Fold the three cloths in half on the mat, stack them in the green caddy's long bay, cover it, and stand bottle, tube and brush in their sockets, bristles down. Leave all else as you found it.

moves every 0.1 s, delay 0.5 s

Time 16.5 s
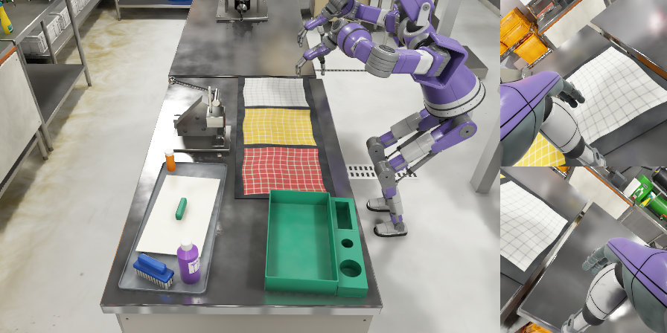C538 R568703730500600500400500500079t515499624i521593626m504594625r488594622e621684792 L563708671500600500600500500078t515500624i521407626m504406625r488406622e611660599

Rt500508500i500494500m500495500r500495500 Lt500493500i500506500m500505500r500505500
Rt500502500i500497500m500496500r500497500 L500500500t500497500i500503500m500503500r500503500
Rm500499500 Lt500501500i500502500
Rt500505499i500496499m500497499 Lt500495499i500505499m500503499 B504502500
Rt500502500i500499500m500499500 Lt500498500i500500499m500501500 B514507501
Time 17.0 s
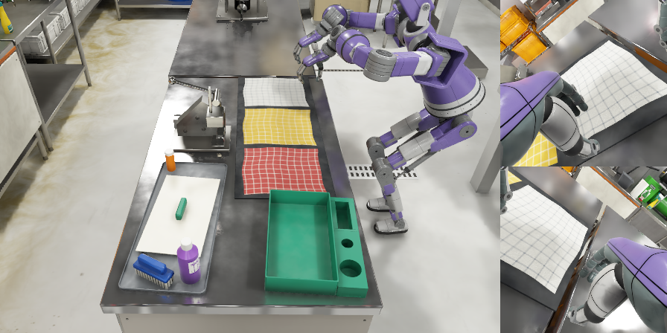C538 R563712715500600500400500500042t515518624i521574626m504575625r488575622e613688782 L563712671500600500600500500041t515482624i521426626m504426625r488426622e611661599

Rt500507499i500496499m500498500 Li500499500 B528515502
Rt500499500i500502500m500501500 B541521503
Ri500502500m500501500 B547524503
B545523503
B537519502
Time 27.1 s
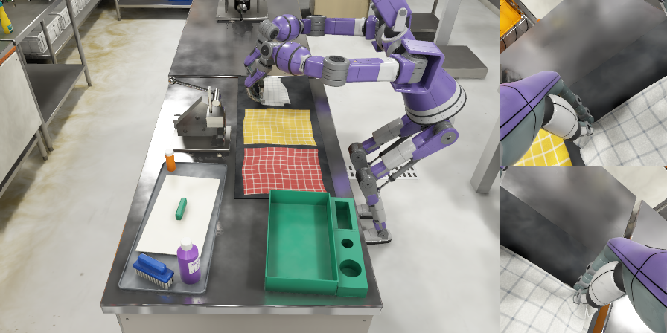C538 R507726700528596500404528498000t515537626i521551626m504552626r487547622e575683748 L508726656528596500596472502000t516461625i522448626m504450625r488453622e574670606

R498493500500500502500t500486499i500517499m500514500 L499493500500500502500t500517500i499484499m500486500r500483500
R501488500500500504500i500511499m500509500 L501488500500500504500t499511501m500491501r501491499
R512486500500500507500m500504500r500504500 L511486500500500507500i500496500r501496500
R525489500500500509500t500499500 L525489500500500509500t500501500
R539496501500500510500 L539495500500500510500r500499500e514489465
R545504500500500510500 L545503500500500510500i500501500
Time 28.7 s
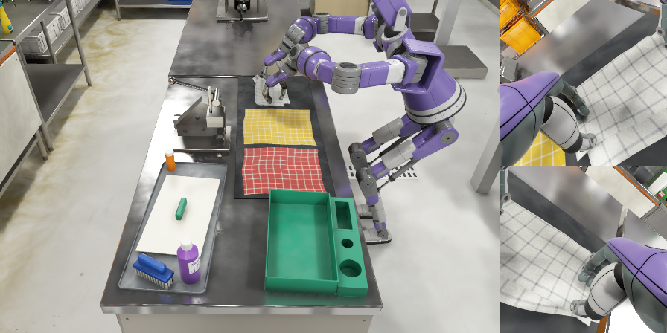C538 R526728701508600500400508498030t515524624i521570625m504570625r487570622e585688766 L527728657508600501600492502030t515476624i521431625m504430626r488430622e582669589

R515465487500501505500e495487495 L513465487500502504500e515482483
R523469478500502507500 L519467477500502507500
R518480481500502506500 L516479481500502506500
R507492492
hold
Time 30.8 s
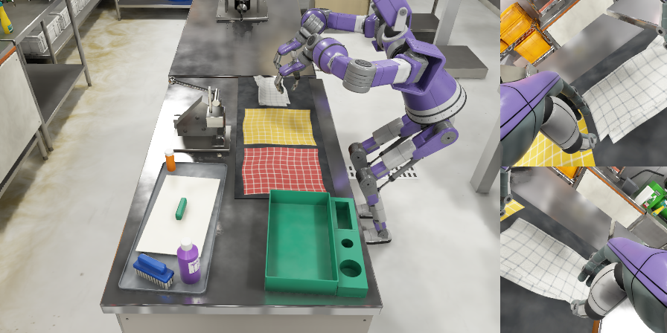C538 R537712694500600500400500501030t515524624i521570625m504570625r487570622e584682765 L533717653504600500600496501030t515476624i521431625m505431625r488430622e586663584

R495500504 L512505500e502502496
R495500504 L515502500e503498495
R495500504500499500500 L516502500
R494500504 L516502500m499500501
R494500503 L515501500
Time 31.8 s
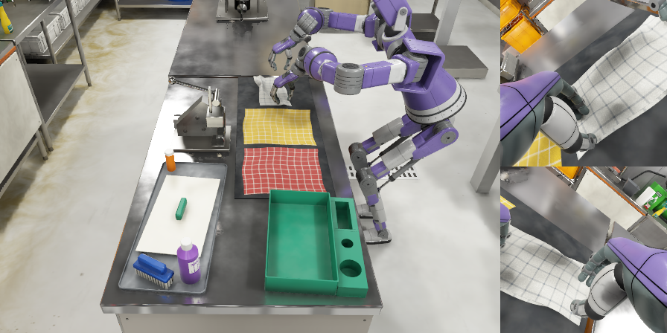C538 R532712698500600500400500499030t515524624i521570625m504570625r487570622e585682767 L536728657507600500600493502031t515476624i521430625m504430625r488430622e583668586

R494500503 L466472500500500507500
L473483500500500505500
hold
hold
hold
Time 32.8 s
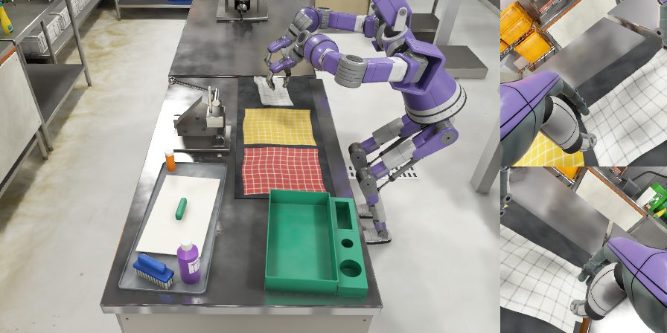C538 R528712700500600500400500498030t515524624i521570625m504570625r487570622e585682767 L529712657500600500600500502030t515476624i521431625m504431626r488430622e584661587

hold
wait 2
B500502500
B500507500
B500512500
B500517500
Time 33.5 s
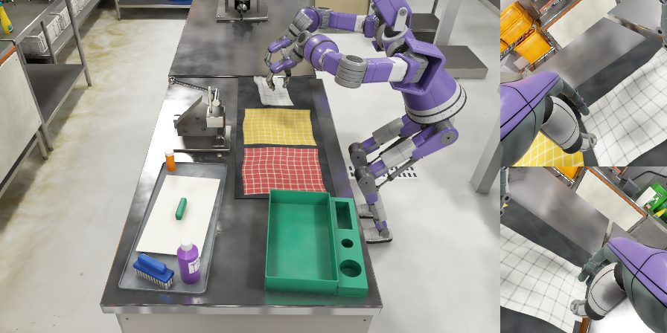C538 R528712701500600500400500498030t515524624i521570625m504570625r487570622e585682768 L529712657500600500600500502030t515476624i521431625m504431626r488430622e584661587

B500522500
B500526500
B500529500
B500532500
B500535500
B501537500
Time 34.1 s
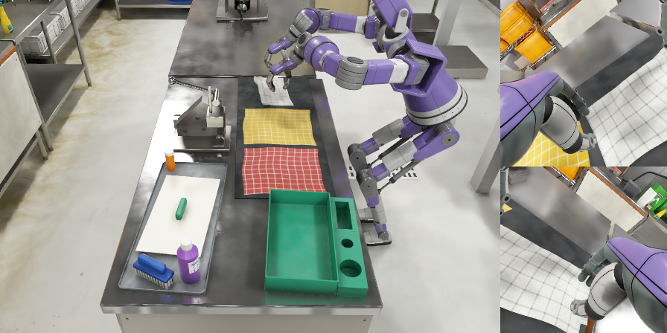C538 R528712694500600500400500498030t515524624i521570625m504570625r487570622e585682761 L529712650500600500600500502030t515476624i521431625m504431626r488430622e584661581

B501538500
B500539500
B500539500
B500539501
B500537501
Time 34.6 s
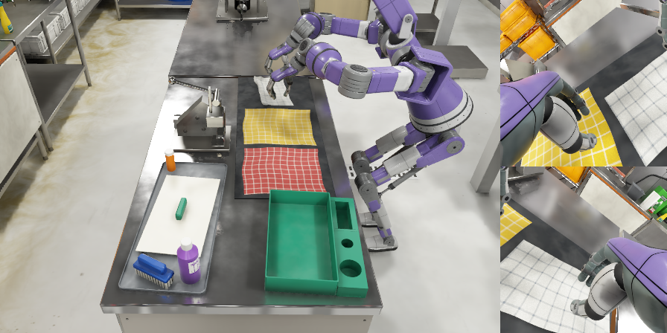C538 R528712679500600500400500498030t515524624i521570625m504570625r487570622e585682744 L529712635500600500600500502030t515476624i521431625m504431626r488430622e584661564

B500535500
R500500500 B501531500
B501529500
B500525500
B500521500
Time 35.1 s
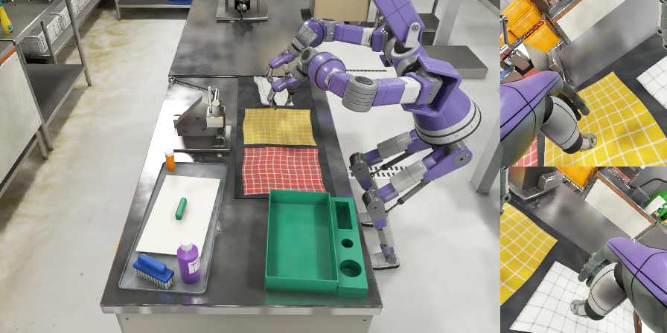C538 R528712657500600500400500498030t515524624i521570625m504570625r487570622e585682724 L529712613500600500600500502030t515476624i521431625m504431626r488430622e584661543

B500516500
B500511500
B500507500
hold
hold
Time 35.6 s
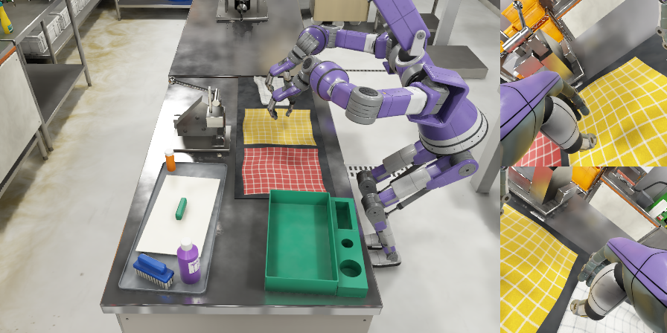C538 R528712643500600500400500498030t515524624i521570625m504570625r487570622e585682709 L529712599500600500600500502030t515476624i521431625m504431626r488430622e584661529

hold
hold
hold
R504516491500501504500 L503516490500501504500
R509532482500502507500 L506532482500502507500
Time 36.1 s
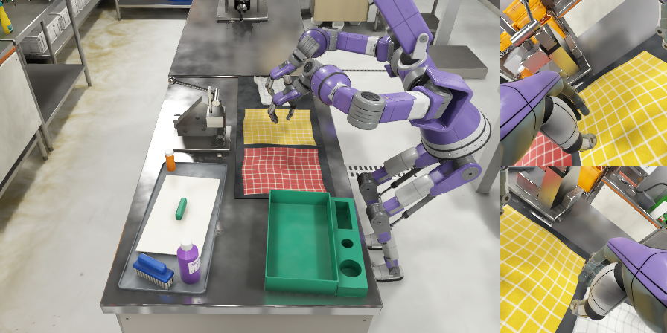C538 R528712639500600500400500498030t515524624i521570625m504570625r487570622e585682706 L529712595500600500600500502030t515476624i521431625m504431626r488430622e584661526

R510538480500502507500 L507538480500501507500
R506531485500501506500 L505531486500501506500
R503523493 L502523493e504511493
R499515498 L498515498e500506499
R494507500 L494506500e498501503
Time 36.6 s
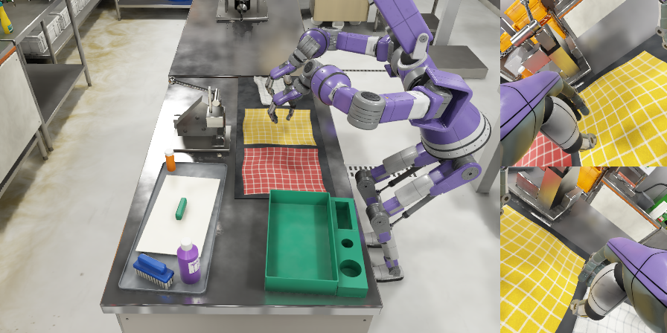C538 R529716637497600500400497499030t515524624i521570625m504570625r487570622e585685705 L529716593497600500600503501030t515476624i521431625m504431626r488430622e586665522

R491504500 L491503500
R488504500 L488503500
R488504501 L488503500t500498500
R487504501t501508500 L487504500t501494500
R486504502t501511499 L487504499500500500500t501492499
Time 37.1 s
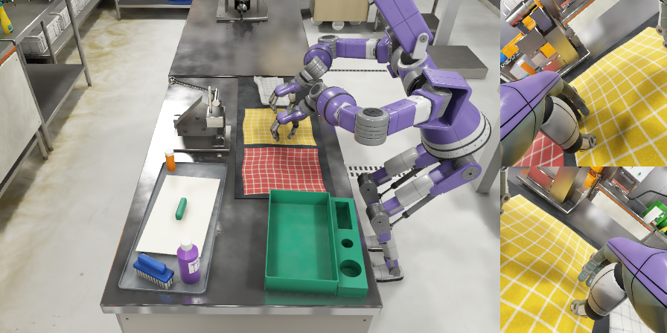C538 R530728632490599500401490500031t515523624i521570625m504570625r487570622e585691703 L530728588490599500599510499031t514477624i521431625m504431626r488430622e588670518

R488504502500500496500t502513499 L489504499500500496500t502489499
R490503501500500492500t502515498 L490503499500500492500t502487499
R493502500500500493500t501512498 L493502500500500494500t502487499
Rt501509499 L497501500500500498500t501489498
L500500500
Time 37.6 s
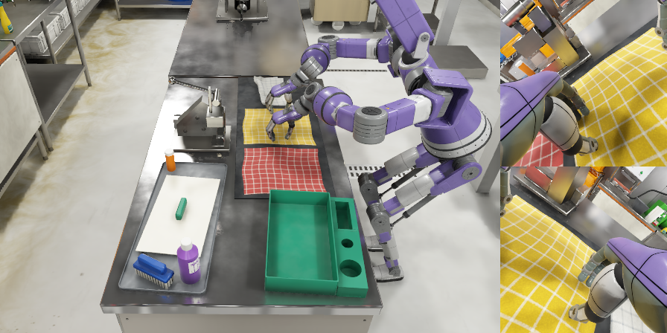C538 R526728632491600500400491500039t514515625i521570625m504570625r487570622e584690702 L526728588491600500600509499038t514484625i521431625m504431626r488430622e586670520

Rt500502500 Lt500496499
Rt499499500 Lt500499500
Rt499497500 Lt499501500
Rt499496500 Lt499502500
Rt499495500 Lt499503501
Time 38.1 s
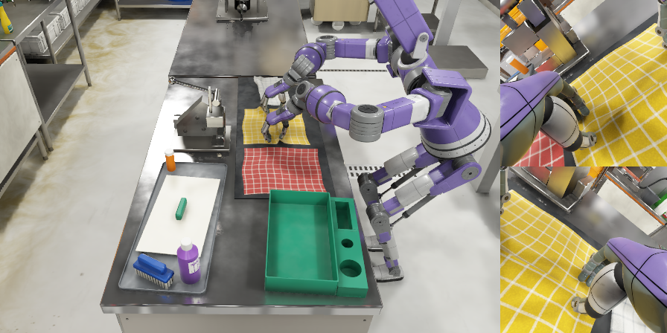C538 R523729632500600500400500500024t516530624i521570625m504570625r487570622e582689700 L523729588499600500600501499025t516471624i521431625m504431626r488430622e585670522

Rt500496500 Lt499504501
Rt500497500
Ri500501500r500499500 Lt500503500
Rt500503500i500499500m500499500r500495500
Rt501508499i500496500m500498500 Lm501499499
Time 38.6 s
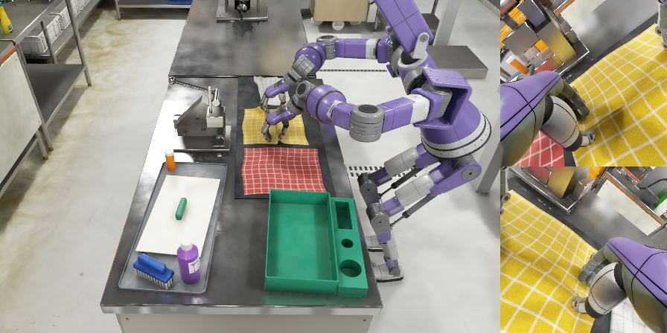C538 R523729632499600500400499500027t515527624i521570625m504570625r487570622e582689700 L523729588499600500600501499025t515472624i521431625m504431626r488430622e585670522

Rt501512498i500494499m500497499 Lt500499500m501501499r500501500
Rt501510498i500494499m500497499r500498500 Lt500495500i500504500m500505500r500505500
R500501500i500496499m500497499r500498500 L500501500500500499500m500504500
R500501500500500499500t500504500i500497500m500497500r500497500 Lt500496500i500504500m500504500r500505500
Rt500502500i500498500 Lt500496500i500504500m500505500r500505500
Rt500502500i500498500m500498500r500498500 Lt500496500i500505500r500505500
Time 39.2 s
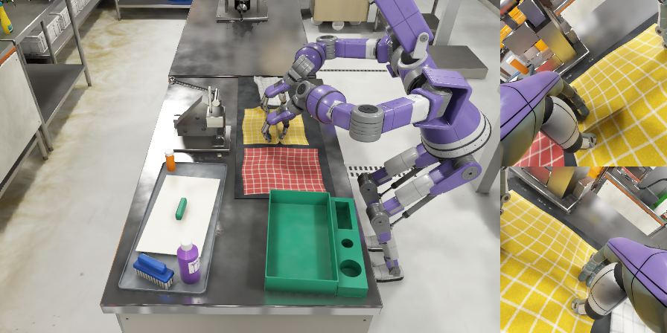C538 R523729632499600500400499500023t516530623i521567625m504568625r487566622e582689700 L523729588499600500600501499030t515476624i521431625m504431625r488430622e585670522

Rt500503500i500498500m500497500r500497500 Lt500496500i500506500m500504500r500505500
Ri500498500 Lt500496500i500507500m500505500r500505500
Rt500503500i500498500m500497500r500497500 Lt500496500i500508499r500505500
Ri500497499r500497500 Lt500496500i500509499m500505500r500506500
Rt500503499m500497500 Lt500496500i500508499m500505500r500506500
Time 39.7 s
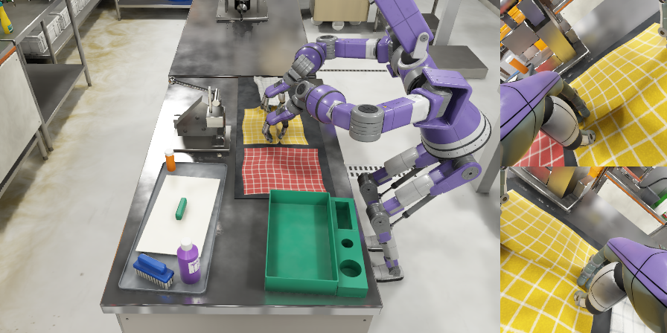C538 R523729632500600500400500500010t516538622i521561624m504564624r487562622e582689700 L523729588500600500600500499018t515470624i521435626m504438625r488438622e585670522

Ri500497500r500498500 Lt500496500i500503499m500505500r500506500
Lt500495500m500505500r500506500
Rm500499500r500499500 Lt500494500m500506500
Rt500503499i500498499m500498499r500498500 Lt500496499m500507499
Lt500493498i500504499m500503498
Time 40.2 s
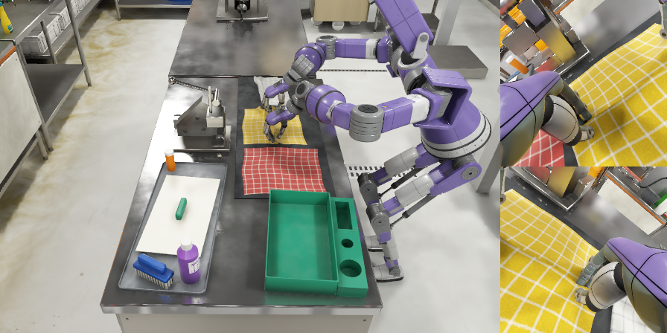C538 R523729632500600500400500500002t517542622i521558624m504560624r487558622e582689700 L523728588499600500600501499006t515464624i521441626m504444625r488446622e585670522

Ri500498499 Lt500488496i500507498m500504497
Rm500499500 Lt501484495i499509498m501504497
hold
Li499508497
Lt500486495i500508497m500505498
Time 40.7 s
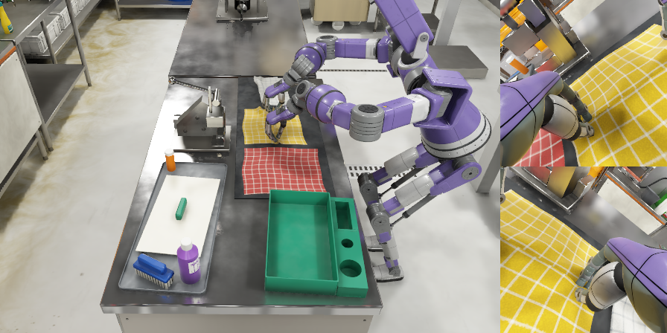C538 R523729632500600500400500500000t516542622i521557624m504558624r487556622e582689700 L523728588499600500600501499002t516463626i521442626m504449627r487453622e585670522

R500496500 L500499500
R501492500 L501494500
R503486500 L503488500
R506482500 L505482499
R507479500 L507479499e503487497
R508479500e499495501 L508477500e504485498
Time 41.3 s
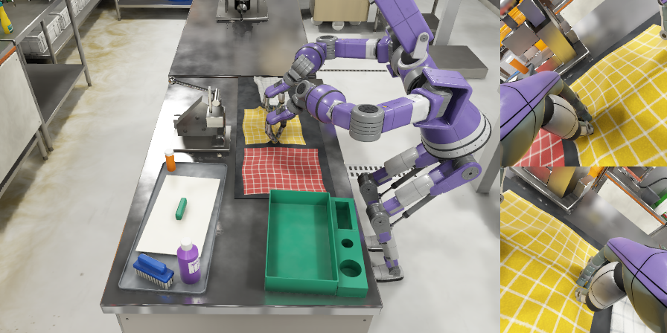C538 R523729632500600500400500500000t516542622i521557624m504558624r487555622e582689700 L523728588500600500600500499000t516460625i521444626m504449626r488453622e585670522

R505484500e499493500 L506484500
L502492500
hold
R500501500
hold
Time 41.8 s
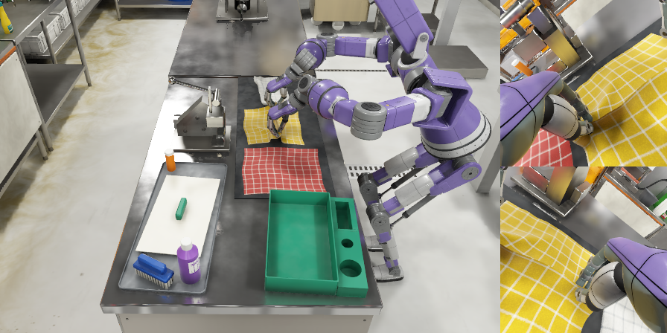C538 R526720632500600500400500500000t516542622i521557624m504557624r487555622e582686700 L526721588500600500600500499000t516459625i521446625m504450626r488453622e587665521

hold
hold
L500499501
hold
hold
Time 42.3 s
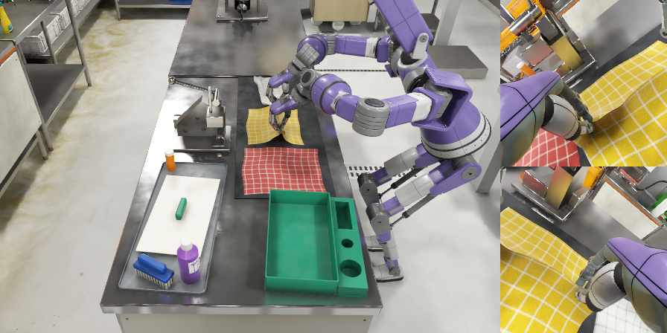C538 R527717632500600500400500500000t516543622i521557624m504557624r487555622e582684700 L527717588500600500600500499000t516459625i521446625m504450626r488453622e587664521

hold
R514488500 L514488499
R528476500 L528476499
R536469499 L535469499
R535471499 L535471499
R533470500 L534470499
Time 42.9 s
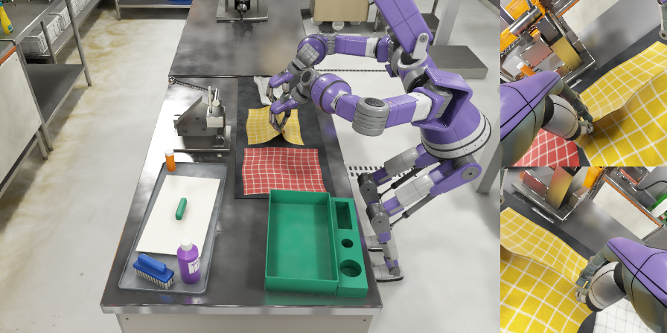C538 R527717632500600500400500500000t516543622i521557624m504557624r487555622e582684700 L527717588500600500600500499000t516459625i521446625m504450626r488453622e587663521

R532468500e503470504 L532469499e512481494
R529467499e505459504 L528467500e511479497
R524467499e507457503 L524467500e510481497
R512476500e506469501 L512476500500500498500e506487499
R500487500500500498500e503483499 L500488500
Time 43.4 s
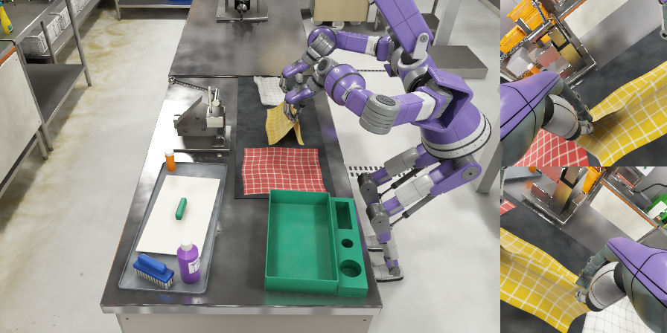C538 R543704632499600500400499500000t516543622i521557624m504557624r487555622e583678703 L542703588499600500600501499000t516459625i521446625m504450626r488453622e592657516

R485502500500500497500e499498498 L485502500500500497500
R475512500500500497500e496506496 L475512501500500497500
R470518501500500497500 L470518500500500497500
R470519501500500497500 L470519500499500497500
R469521501500500497500 L469521500500500497500
